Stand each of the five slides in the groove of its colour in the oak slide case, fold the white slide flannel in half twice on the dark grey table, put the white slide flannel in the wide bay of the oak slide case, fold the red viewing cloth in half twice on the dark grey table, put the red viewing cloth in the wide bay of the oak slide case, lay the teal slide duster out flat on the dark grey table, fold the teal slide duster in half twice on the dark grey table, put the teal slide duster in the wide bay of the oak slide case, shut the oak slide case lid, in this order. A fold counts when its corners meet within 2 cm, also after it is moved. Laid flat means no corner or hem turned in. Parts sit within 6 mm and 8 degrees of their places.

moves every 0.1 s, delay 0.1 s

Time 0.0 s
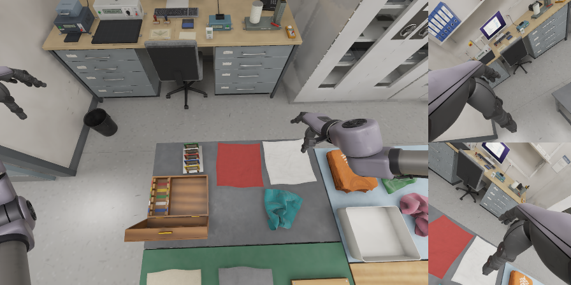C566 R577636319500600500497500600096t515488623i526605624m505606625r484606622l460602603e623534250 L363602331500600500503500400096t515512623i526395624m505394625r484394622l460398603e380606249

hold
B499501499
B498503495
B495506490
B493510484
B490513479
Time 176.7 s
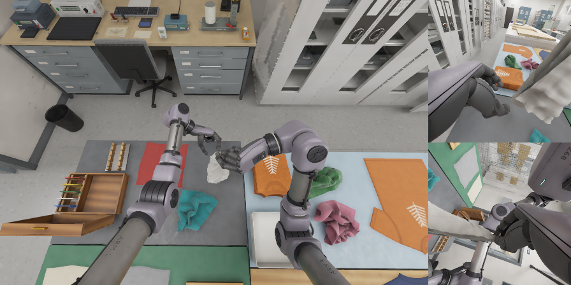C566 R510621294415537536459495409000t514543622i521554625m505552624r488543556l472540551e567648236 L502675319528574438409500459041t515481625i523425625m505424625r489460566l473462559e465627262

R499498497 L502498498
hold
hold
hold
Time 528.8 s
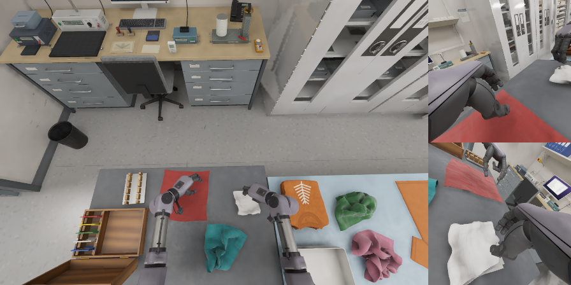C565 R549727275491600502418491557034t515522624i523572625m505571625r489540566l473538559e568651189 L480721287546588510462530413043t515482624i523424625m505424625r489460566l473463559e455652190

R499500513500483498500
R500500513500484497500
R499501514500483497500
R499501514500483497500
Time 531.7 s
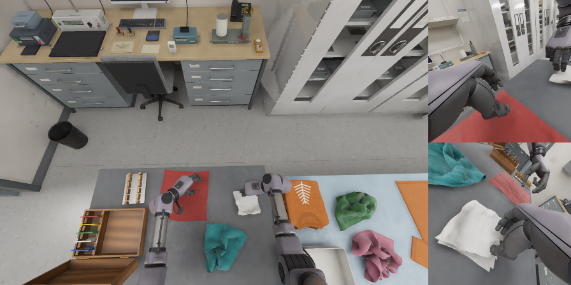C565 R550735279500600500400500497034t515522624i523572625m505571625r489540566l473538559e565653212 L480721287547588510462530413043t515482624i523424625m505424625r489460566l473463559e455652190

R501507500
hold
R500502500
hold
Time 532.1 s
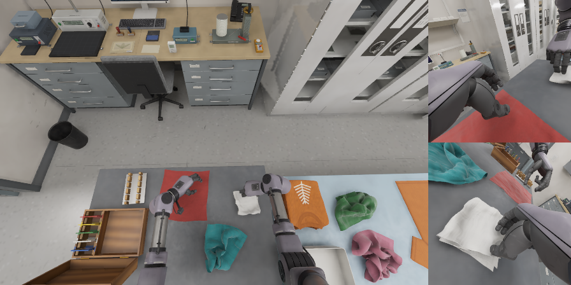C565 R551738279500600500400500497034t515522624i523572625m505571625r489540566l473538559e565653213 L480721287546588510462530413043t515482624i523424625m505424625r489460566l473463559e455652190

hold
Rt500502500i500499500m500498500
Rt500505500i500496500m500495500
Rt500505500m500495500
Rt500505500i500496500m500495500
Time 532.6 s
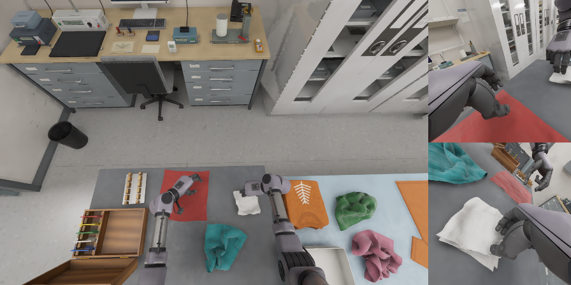C565 R551738279500600500400500497030t515525624i523570625m505569625r489540566l473538559e565653213 L480721287547588510462530413043t515482624i523424625m505424625r489460566l473463559e455652190

Rt500504500i500496500m500495500
Rt500504500i500496500m500495500
Rt500504500i500496500m500495500
Rt500504500i500496500m500495500
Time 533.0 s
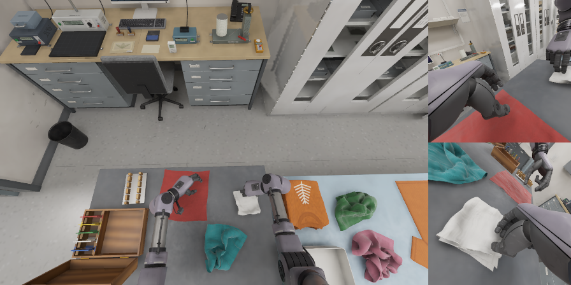C565 R551738279500600500400500497018t515530624i522565625m505562625r489540566l473538559e565653213 L480721287547588510462530413043t515482624i523424625m505424625r489460566l473463559e455652190

Rt500504500i500496500m500495500
Rt500505500i500496500m500494500
Rt500505500i500496500m500494500
Rt500505500i500496500m500494500
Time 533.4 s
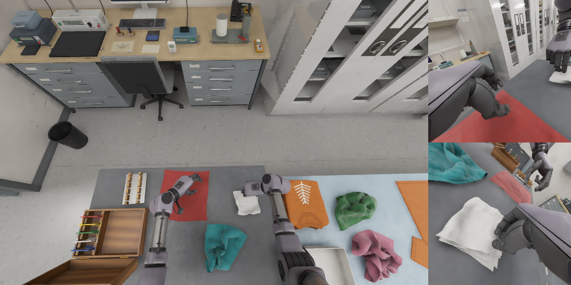C565 R551738279500600500400500497008t515535625i522560625m505556626r489540566l473538559e565653213 L480721287547588510462530413043t515482624i523424625m505424625r489460566l473463559e455652190

Rt500505500i500495500m500494500
Rt500505500i500495500m500494500
Rt500506500i500495500
Rt500506500i500495500
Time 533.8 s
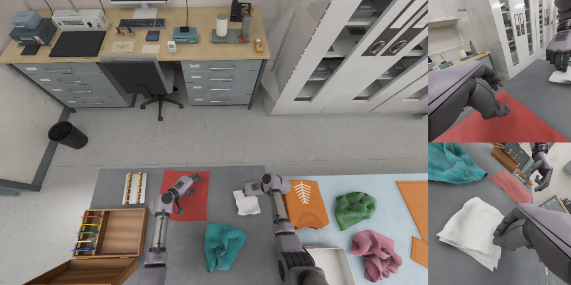C565 R551738279500600500400500497000t515541625i521554625m505549626r489540566l473538559e565653213 L480721287547588510462530413043t515482624i523424625m505424625r489460566l473463559e455652190

Ri499494499
Rt500507498i500497499m500497498
Rt501513496i499494498m500494497r500500499l500500499
Rt501518494i499491497m500492495r500500497l500500497
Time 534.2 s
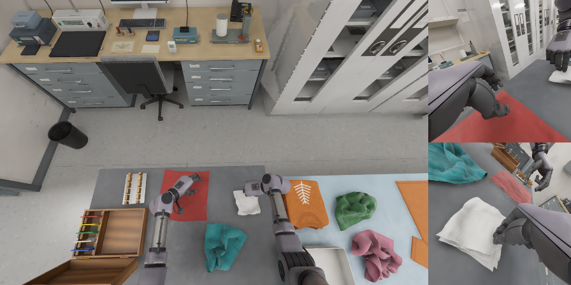C565 R551738279500600500400500497000t515542626i521552626m505548626r489540566l473538559e565653213 L480721287547588510462530413043t515482624i523424625m505424625r489460566l473463559e455652190

Rt502519493i499490496m500491495
Rm500492495r500500497l500500498
Ri499490496r500500497l500500498
Rr500500497l500500498
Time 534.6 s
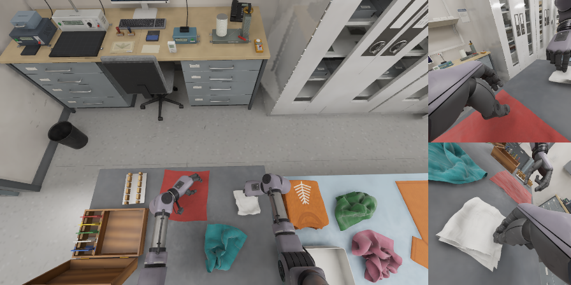C565 R551738279500600500400500497000t515545625i521553626m505547626r489540562l473538556e565653213 L480721287547588510462530413043t515482624i523424625m505424625r489460566l473463559e455652190

Rr500500497l500500498
Rr500501497l500501498
Rr500501497l500501498
R501500500l500501498
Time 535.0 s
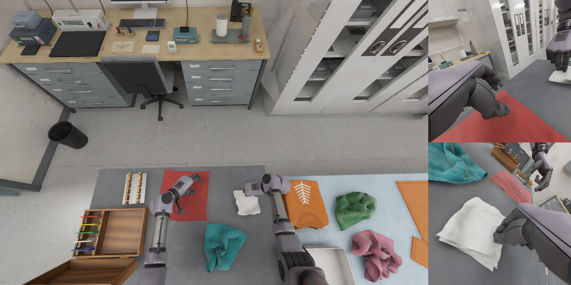C565 R551738279500600500400500497000t515545625i521553626m505547626r489540559l473538554e565653213 L480721287547588510462530413043t515482624i523424625m505424625r489460566l473463559e455652190

R502500500r500501498l500501498
R504499500
R505499500r500502499l500501499
R505500500
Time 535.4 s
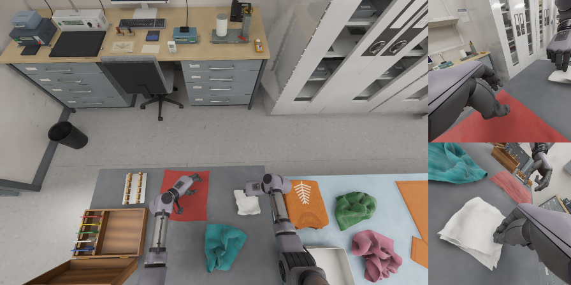C565 R552738279500600500400500497000t515545625i521553626m505547626r488542556l472539551e566653213 L480721287547588510462530413043t515482624i523424625m505424625r489460566l473463559e455652190

R505500500
R504500500
R504499500
R504500500
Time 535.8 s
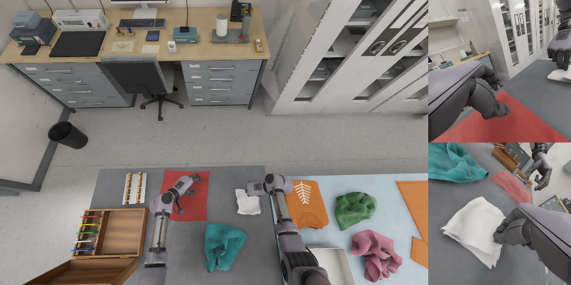C565 R554738279500600500400500497000t515545625i521553626m505547625r488543556l472540551e567652213 L480721287547588510462530413043t515482624i523424625m505424625r489460566l473463559e455652190

R503500500
hold
hold
hold
R500496500
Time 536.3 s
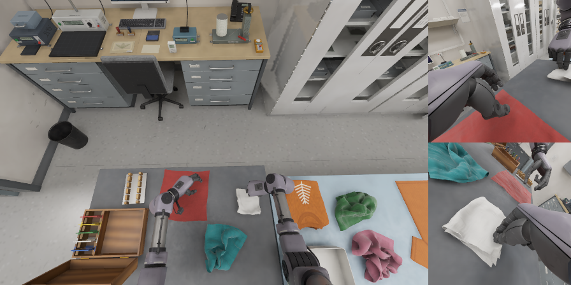C565 R555738279500600500400500497000t515545625i521553626m505547625r488543556l472540551e568652213 L480721287546588510462530413043t515482624i523424625m505424625r489460566l473463559e455652190

R500493499
R500492499
R500492499
R500492499
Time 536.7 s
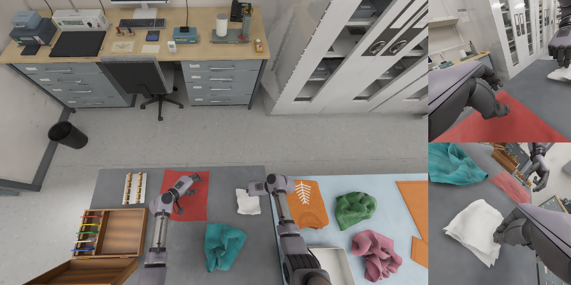C565 R555735279500600500400500497000t515545625i521553626m505547625r488543556l472540551e568652212 L480721287547588510462530413043t515482624i523424625m505424625r489460566l473463559e455652190

R501492499
Rt500498499i500497499m500504500r500498504l500499503
R500498500r500498506l500498505
Rr500498507l500498506
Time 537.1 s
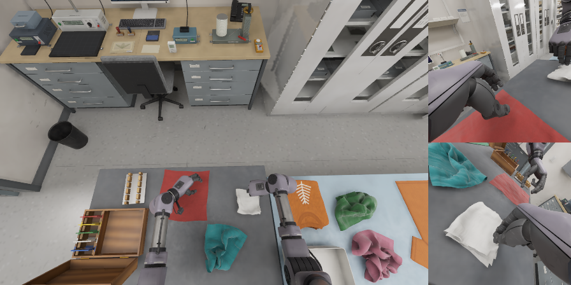C565 R555733278500600500400500497000t515543625i521553626m505549625r488542558l472539553e569652210 L480721287547588510462530413043t515482624i523424625m505424625r489460566l473463559e455652190

Rt500503499i500497499m500500499r500499505
Rt500505499i500497499
Rt500506499i500497499r500500499
Rr500500499l500500499
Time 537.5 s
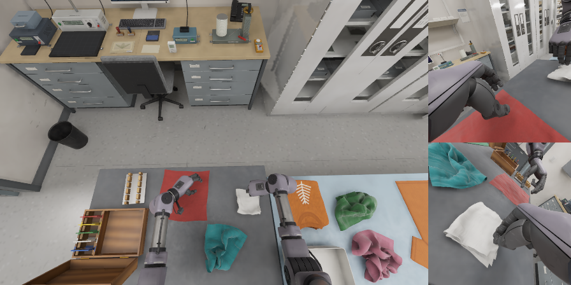C565 R555732278500600500400500497000t515542625i521552626m505550625r489540564l473538557e569652210 L480721287547588510462530413043t515482624i523424625m505424625r489460566l473463559e455652190

Rt500504499m500499500
Rt500502499i500497499r500500501l500500501
Ri500498499m500499500
Rr500500502
Rt501504499i500497499r500500501
Rt501505498m500499499
Rr500500499l500500499
Rt500504499
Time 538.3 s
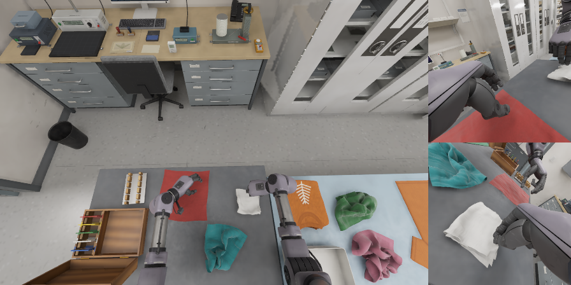C565 R555732278500600500400500497000t515542624i521552626m505550625r489540564l473538558e569652210 L480721287547588510462530413043t515482624i523424625m505424625r489460566l473463559e455652190

Rt500505499i500496499r500500498
Rl500500499
Rt501504499
Ri500497499m500499500
Rt500502499r500500501l500500501
Ri500498499r500500502
Rt500503499
Rt500504499i500498499
Rt501505499i500497499r500500499
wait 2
Rt500502499i500497499
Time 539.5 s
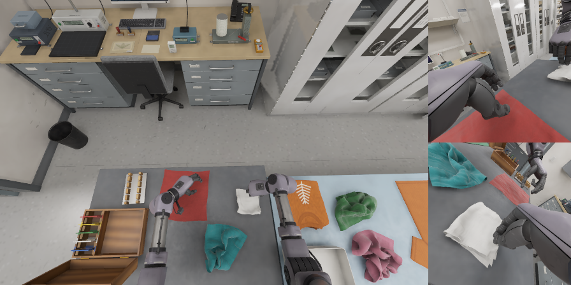C565 R555732278500600500400500497000t515542625i521552626m505550625r489540563l473538558e569652210 L480721287547588510462530413043t515482624i523424625m505424625r489460566l473463559e455652190

Rr500500501
Rt500503499l500500501
Rt500505499i500497499
Rr500500499l500500499
Rt501504499r500500499l500500499
Rt500502499r500500499
Ri500498499r500500501l500500501
Ri500497499
Rt501505498i500497499
Rr500500499l500500499
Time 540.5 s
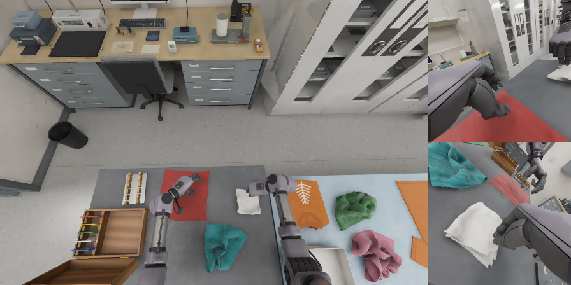C565 R555732278500600500400500497000t515542624i521552626m505550625r489540564l473538558e569652210 L480721287547588510462530413043t515482624i523424625m505424625r489460566l473463559e455652190

hold
Ri500496499
Rt501505499m500498499r500500499l500500499
Rt500504499i500497499
Rm500499499
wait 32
Ri500498499
hold
hold
Rt500504498i500497499r500501499
Rm500498499l500501499
hold
R503500502500500501500t500499499i500502500m500503500
